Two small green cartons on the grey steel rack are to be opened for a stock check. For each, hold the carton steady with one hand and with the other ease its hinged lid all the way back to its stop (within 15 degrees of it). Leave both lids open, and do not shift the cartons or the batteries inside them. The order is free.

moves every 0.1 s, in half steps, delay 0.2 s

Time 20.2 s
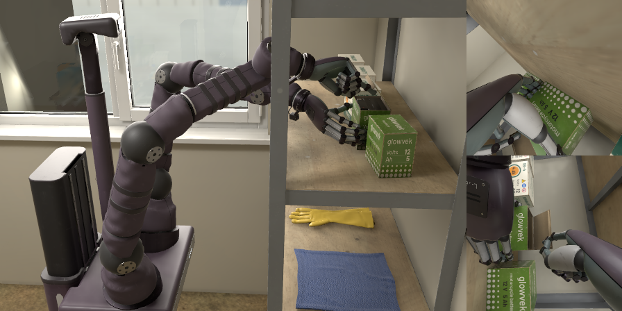C525 R575602551568560459567471569000t534589605i530618640m506532567r491529561l479531556e447613514 L580625576600507496507463593114t516532633i521384638m504390640r487392636l472391619e445611643

R554496496502500494500
R550506496502500494500
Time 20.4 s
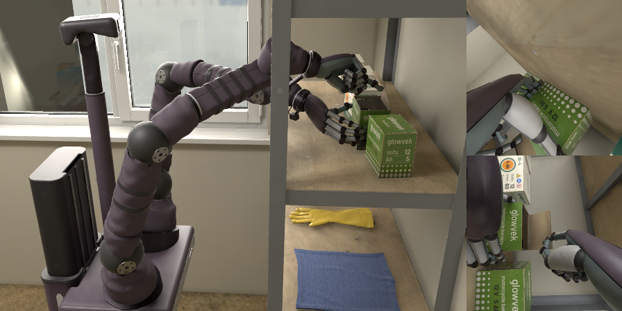C525 R580600550570559459566469569000t534589605i530618640m506532567r491529561l479531556e451614516 L580625576600507495507463593114t516532634i521384638m504390640r487392636l472391619e445611643

R546512497499500492500
R540516497500500494500 Lt492491503m501509501
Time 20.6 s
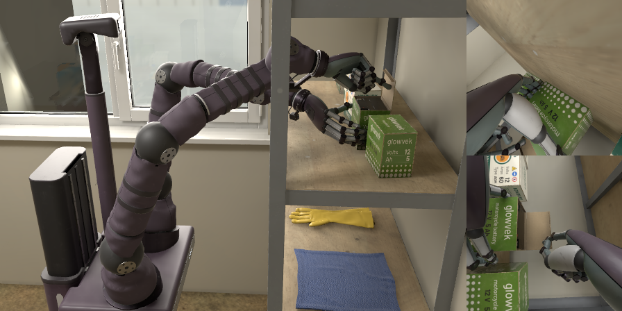C525 R585600550571558459565468569000t534589605i530618640m506532567r491529561l479531556e455615517 L580625576600507495507463593114t516531634i521384638m504390640r487392636l472391619e445611643

R534518498
R526518498
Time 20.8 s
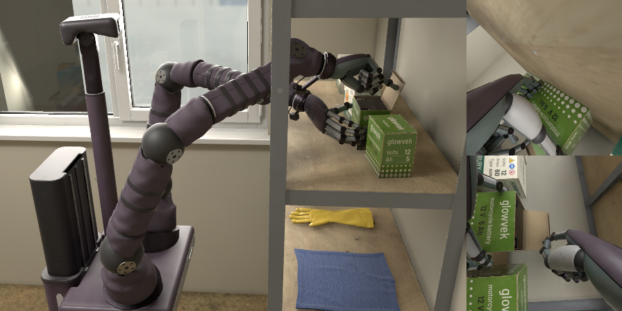C525 R589601550572556459565467569000t534589605i530618640m506532567r491529561l479531556e457616518 L580625576600507495507463593114t516531634i521384638m504390640r487392636l472391619e445611643

R518514499
R510510499
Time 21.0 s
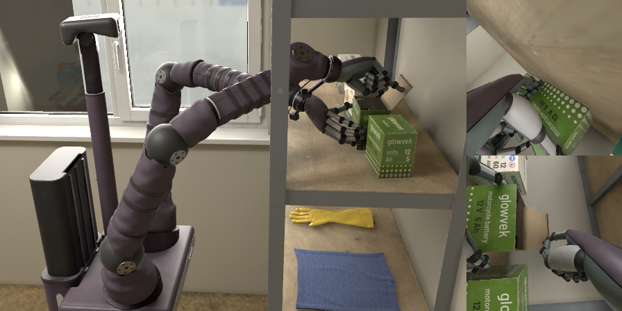C525 R592603550572556459565467569000t534589605i530618640m506532567r491529561l479531556e459617519 L580625576600507495507463593114t517532634i521384638m504390640r487392636l472391619e445611643

R506508500
hold
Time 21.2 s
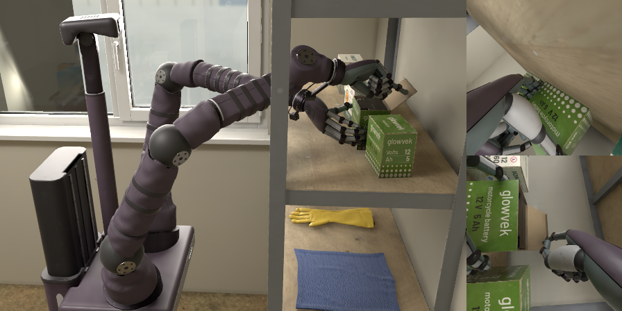C525 R594604550572556459565466569000t534589605i530618640m506532567r491529561l479531556e460617519 L580625576600507495507463593114t516532634i521384638m504390640r487392636l472391619e445611643

hold
Lt493491503i501519504
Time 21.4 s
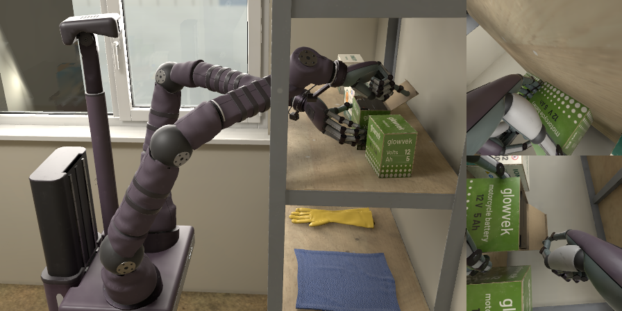C525 R595605550572556459565466569000t534589605i530618640m506532567r491529561l479531556e460617519 L580625576600507495507463593114t516532634i521384638m504390640r487392636l472391619e445611643

hold
hold
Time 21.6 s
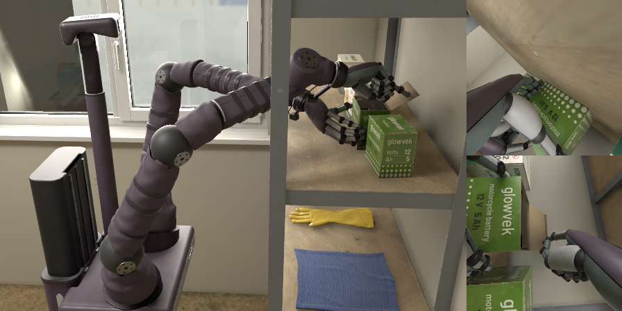C525 R595605550572556459565466569000t534589605i530618640m506532567r491529561l479531556e460617519 L580625576600507495507463593114t516532634i521384638m504390640r487392636l472391619e445611643

R482494499 Lt497495502i501509503m500504501
R462490501 Lt499500500i499500500m499500500
R432486503500500504500 L494498498t500502499i500498499m500498499r500498500l500499500
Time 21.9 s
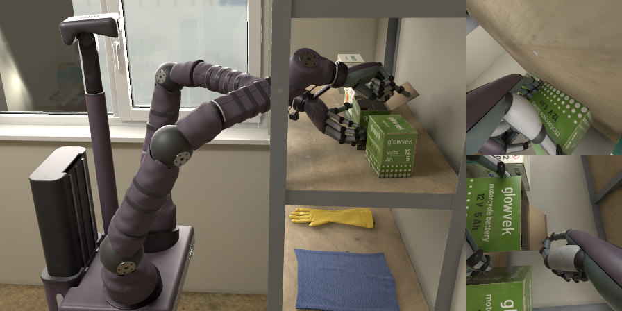C525 R595605550572556459565466569000t534589605i530618640m506532567r491529561l479531556e459617519 L580625576600507495507463593114t517532634i521384638m504390640r487392636l472391619e445611643

R408484503499500508500 L488498499t499504497i500497497m500496497r500495498
R384484505499500514500 L472498500t498508494i500492493m501487491r500484491l499487492
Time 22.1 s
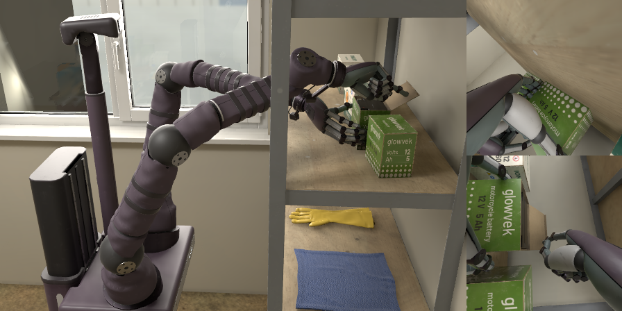C525 R592605550572556459564466569000t534589605i530618640m506532567r491529561l479531556e455615517 L580625576600507495507462592114t518533633i521382637m504389640r487392636l472391619e445611643

R368486506499500518500 L454496501t501510492i500491492m500489492r500487491l498486491
R360486506497500520500 L436492503t499506495m500489493
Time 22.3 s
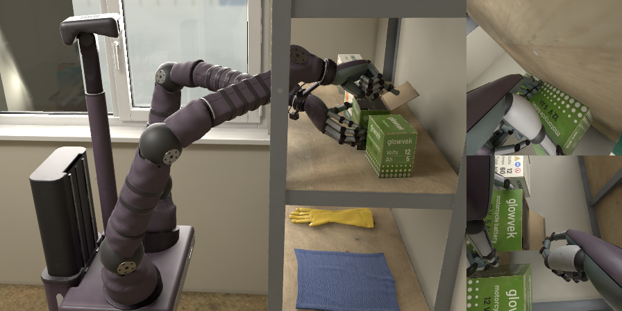C525 R584604550571558459565468569000t534589605i530618640m506532567r491529561l479531556e449613514 L580625576600507496507461592114t517536632i521381636m504387638r487388635l472389618e444611643

R366488500493500519500 L424488498t499501498i500498498r500494496l499495496
R395486484485498517500 L426488477t498498501l500495496
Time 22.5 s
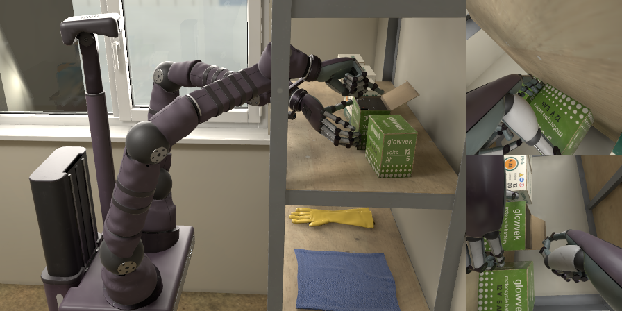C525 R572603551568561459567472569000t534589605i530618640m506532567r491529561l479531556e442612512 L575625577600507496507461592114t517543626i521374630m504378632r487378628l471378611e440611647

R427486465475496514500 L440488452
R464486445463492511500 L466492416
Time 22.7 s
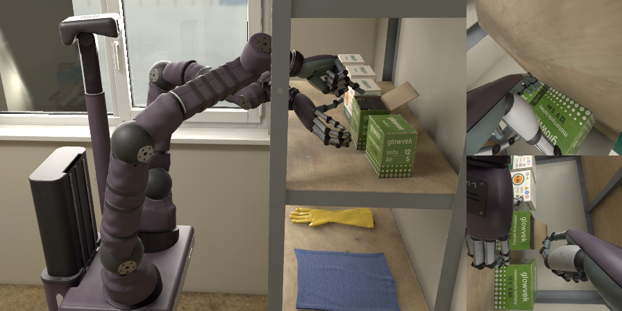C525 R560602551565563458568477570000t534589605i530618640m506532567r491529561l479531556e436611509 L569624576600507496507461592114t516543625i521373629m504374630r487375626l470377610e437612651

R485484431454490507500 L486494391500498500500l500499499
R498482424450488506500 L499498374
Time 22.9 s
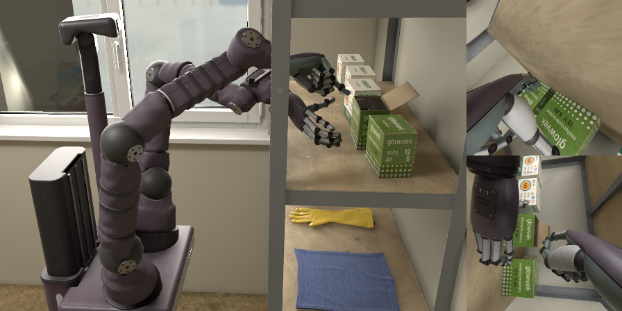C525 R555600547563562454567485572000t534589605i530618640m506532567r491529561l479531556e433611508 L564623572600507496507461592114t515542626i521373629m504374629r487373625l470373607e437612650

R502480422450488504500 L504498369e540488411
R504480423450486506500 L505498373
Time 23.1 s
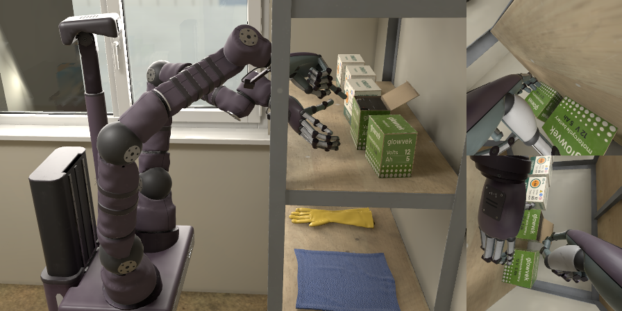C525 R554599541564556448565497576000t534589605i530618640m506532567r491529561l479531556e433611508 L564623562600507497506461592114t515542626i521373629m504374629r487373625l470374607e440611644

R503480432454488505500 L503496381500500498500
R502484448464490505500 L501496408
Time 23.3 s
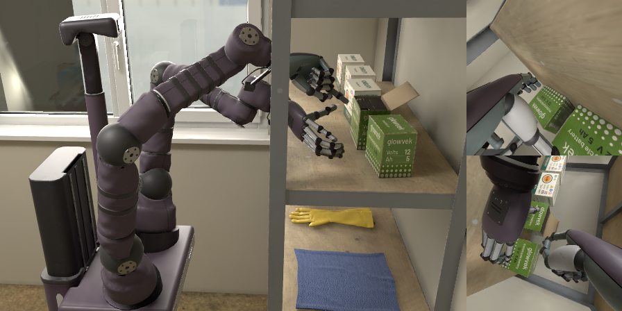C525 R555597534565549442562509578000t534589605i530618640m506532567r491529561l479531556e433611507 L564623551600508497506461592114t515542626i521373629m504374629r487373625l470375608e444610636

R499490466476494504500 L501496438
R499492484486496501500 L500498470
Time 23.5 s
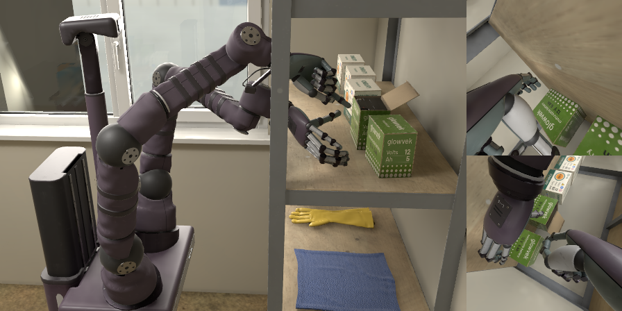C525 R555595527567542439559521578000t534589605i530618640m506532567r491529561l479531556e433611507 L565623540600507497505461592114t515542626i521373629m504374629r487373625l470375608e446609629

hold
hold
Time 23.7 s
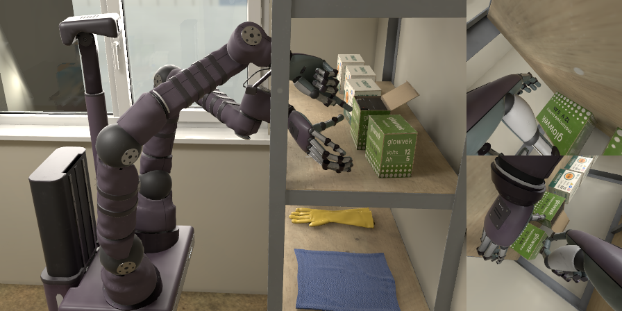C525 R555594524568539437557527578000t534589605i530618640m506532567r491529561l479531556e433611507 L565623535600507497505461592114t515542626i521373629m504374629r487373625l470375608e447610626

hold
hold
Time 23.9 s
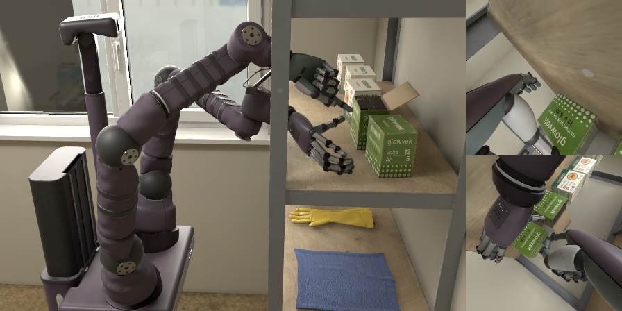C525 R556594524568537437556528578000t534589605i530618640m506532567r491529561l479531556e433611507 L565623534600507497505461592114t515542626i521373629m504374629r487373625l470375608e447610626

hold
L498498502500498500500
R498500504 L498498504
hold
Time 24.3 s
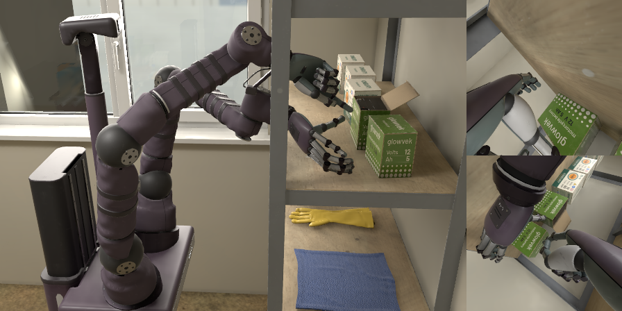C525 R556594524568537437556528578000t534589605i530618640m506532567r491529561l479531556e433611507 L565623534600507497505461592114t515542626i521373629m504374629r487373625l470375608e447610626

hold
hold
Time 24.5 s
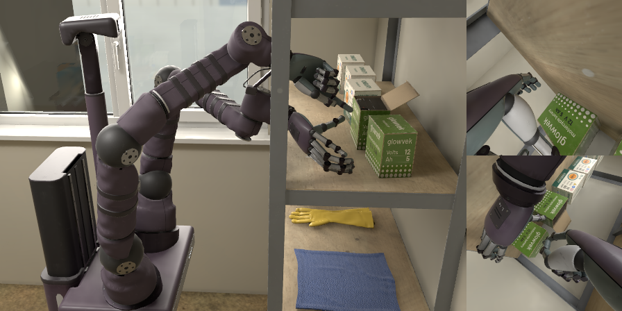C525 R556594524568537437556528578000t534589605i530618640m506532567r491529561l479531556e433611507 L565623535600507498505461592114t515542626i521373629m504374629r487373625l470375608e447610626

hold
L522502502
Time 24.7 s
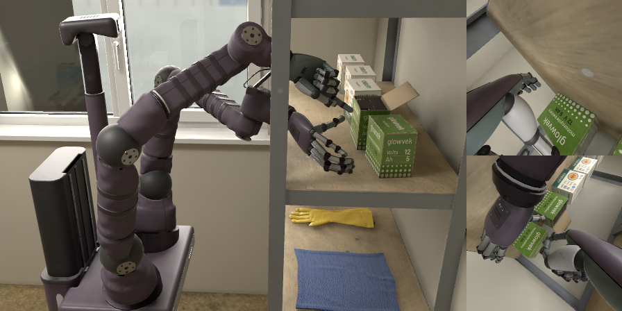C525 R556594524568537437556528578000t534589605i530618640m506532567r491529561l479531556e433611507 L565623535600507498505461592114t515542626i521373629m504374629r487373625l470375608e447610626

R498498502 L548508504
R502502502 L567512505
R508508501 L567512505
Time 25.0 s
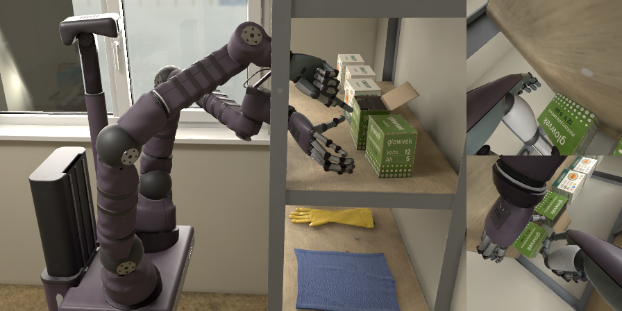C525 R556594524568537437556528578000t534589605i530618640m506532567r491529561l479531556e433611507 L567623535600507498505461592114t515542626i521373629m504374629r487373625l470375608e449610624

R514514501 L559506506
R518518503 L551502506
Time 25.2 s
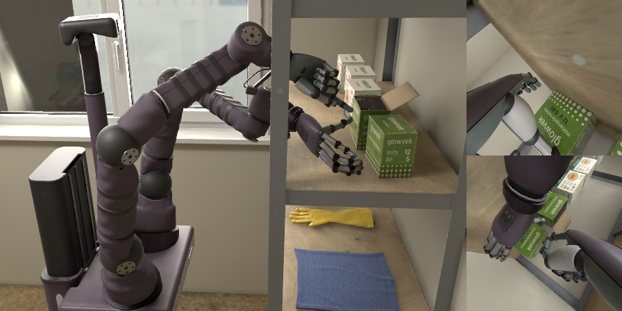C525 R556595524568537437556528578000t534589605i530618640m506532567r491529561l479531556e433611507 L574625535600507498505461592114t515542626i521373629m504374629r487373625l470375608e452611621

R520522505 L540500505
R522524504 L530500504
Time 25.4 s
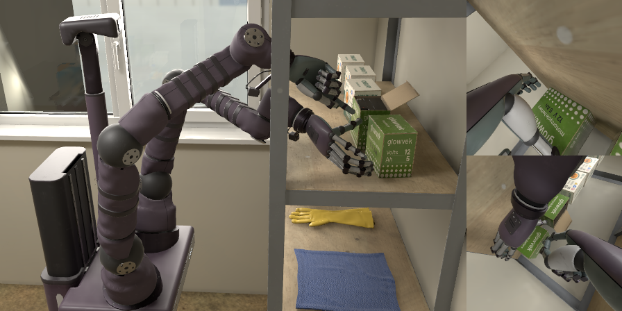C525 R558596524568537437556528578000t534589605i530618640m506532567r491529561l479531556e434611507 L579625535600507498505461592114t515542626i521373629m504374629r487373625l470375608e456612620

R522524504 L518498503
R522524502 Lt500495504i500505504m500506504r500506504l501507505
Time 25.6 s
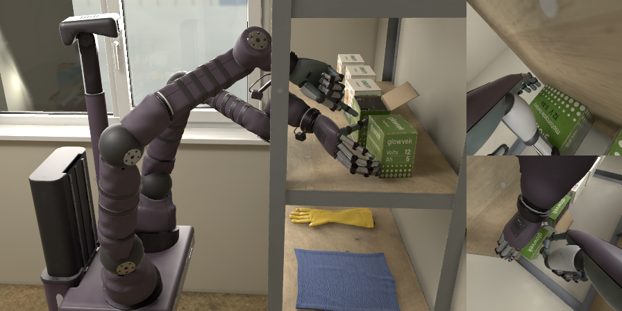C525 R560598524568537437556528578000t534589605i530618640m506532567r491529561l479531556e435611507 L583626536600507498505461592114t515542626i521373629m504374629r487373625l470375608e458613619

R522522502 Lt500488508i500511508m500512508r500512508l502513509
R520518503 Li500512508m500512508r500512508l501512508
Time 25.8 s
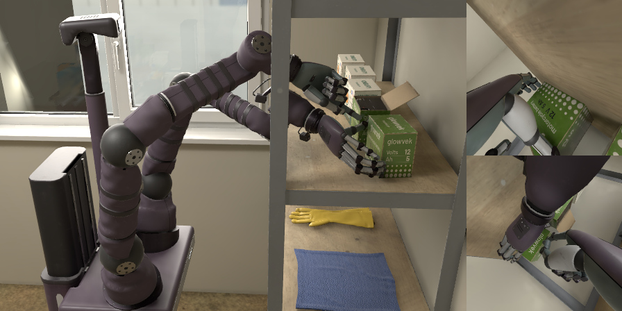C525 R562600525568538437556528578000t534589605i530618640m506532567r491529561l479531556e436611507 L584626536600507498505461592114t515542626i521374629m504374630r487373625l470375608e459613619

R518514503 Lt499495504i500501500m500512507r500511507l501509505
R516510503 Lt499504497i500499498m500512504r500511504l500506502
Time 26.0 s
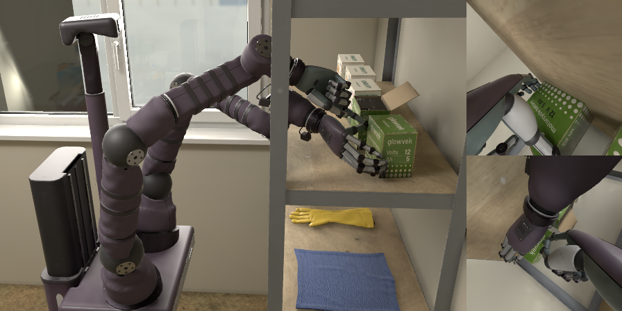C525 R564602525568538437556528578000t534589605i530618640m506532567r491529561l479531556e437611508 L584625536600507498504461592114t516538630i521378634m504382635r487381631l472387617e459613619

R514506503 L498500502t499500499i500507502m500500499r500503502l500496498
R512502501 Lt500491503i500513505m500500498
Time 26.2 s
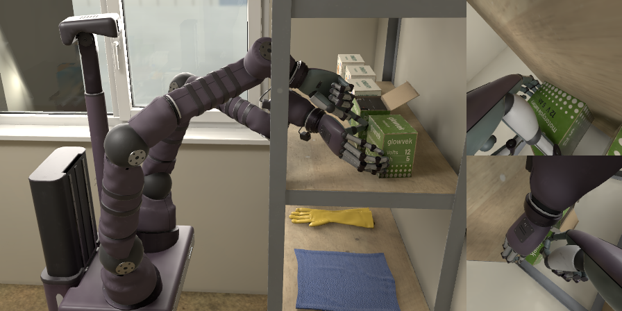C525 R566604525568537437556528578000t534589605i530618640m506532567r491529561l479531556e438612508 L584625536600507498505461592114t516536631i521378634m504386639r487387635l472394621e459613619

R510498501 L496498504t499479510i500515506m500501499
R510494503 Lt499480509i500515504m500505500
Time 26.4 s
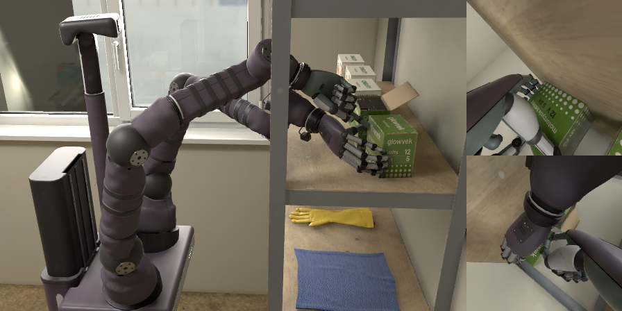C525 R568604525568538437556528578000t534589605i530618640m506532567r491529561l479531556e439612508 L584625536600507498505461592114t516539629i521380634m504387638r487391636l472394621e459613619

R506488504 Lt497484507i500518505m500508502r500502500l500501500
R504482502i499500500 Lt497486505i500520506m500510502l500502501
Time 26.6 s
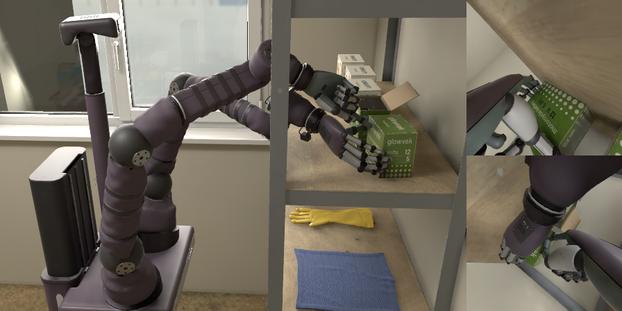C525 R569604525568538437556528578000t534589605i530618640m506532567r491529561l479531556e440612509 L584625536600507498505461592114t518531633i520380635m504386638r487389636l472388618e459613619

R504474502500500498500
R506468502500500496500i497501500 Lt496487504
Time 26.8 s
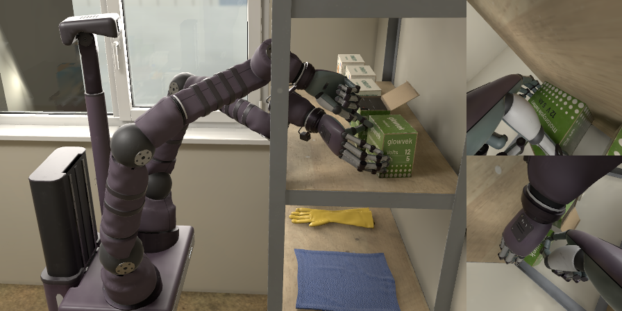C525 R569604525568538437556529578000t534589605i532617640m506532567r491529561l479531556e441612509 L584625536600507498505461592114t518529635i520381635m504387638r487390636l472390618e459613619

R508466501500500494500i496501500 L498500502
R508466501500502494500
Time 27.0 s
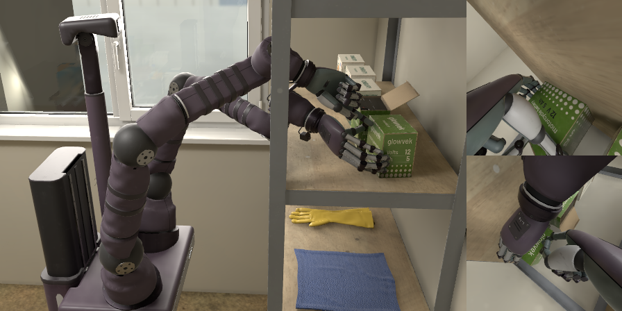C525 R569601525568538437556529578000t534589605i532617640m506532567r491529561l479531556e442612510 L584625536600507498505462592114t518528635i520381636m504388639r487391636l472390619e459613619

R510468501499502492500 Lt494490503i501521505m501510501
R508470501i498502499
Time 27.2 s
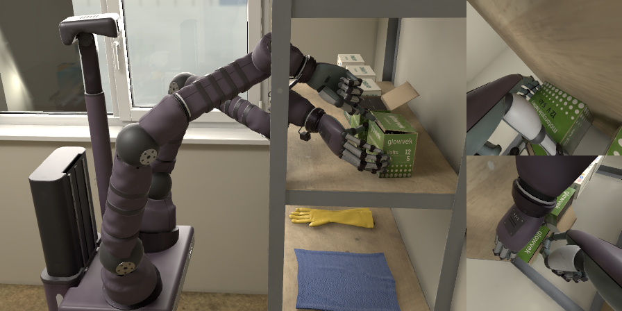C525 R570598525569537438556528578000t534589605i530616641m506532567r491529561l479531556e444612511 L584625536600507498505462592114t518527636i520380636m504387639r487391636l472390619e459613619

R490480499500502494500
R470488500 Lt493490503
